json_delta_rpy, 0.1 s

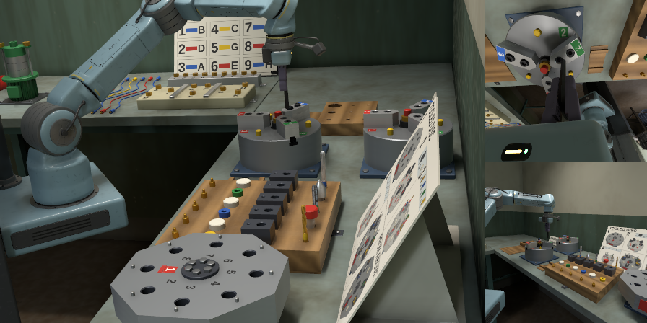R 576 -215 215, 0 1 -100, -52 -85 -1, 7. Base. Camera -163 -1643 622, 37 86 -35, 90 -42 -9

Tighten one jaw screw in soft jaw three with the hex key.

{"arm": {"position": {"x": 4.1, "y": 4.6, "z": 0.4}, "rotation": {"roll": 0.1, "pitch": 0.0, "yaw": 12.9}, "grip": 0.00}}
